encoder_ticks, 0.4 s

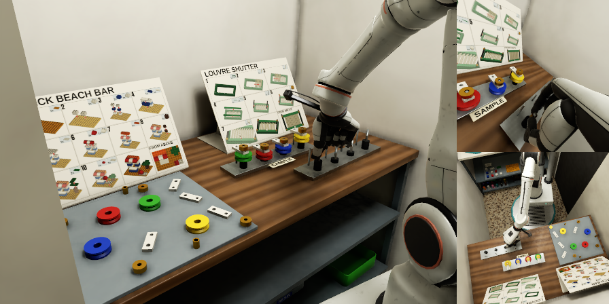R joints 16 6 125 -64 28 87, 581 -205 880, 16 4 -99, 51 -86 4, 1, tips 25 51 154, 26 81 156, 10 64 89, -14 61 79, -31 60 72. Torso joints 427. Base. Camera -155 471 1330, 81 -41 -41, -45 -89 -1
2229,2111,3470,1316,2368,3041,1,25,51,154,26,81,156,10,64,89,-14,61,79,-31,60,72,427,0,0,2048

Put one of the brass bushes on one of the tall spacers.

2229,2124,3475,1282,2357,3083,1,25,55,152,26,76,154,10,64,89,-14,62,79,-31,60,72,427,0,0,2048
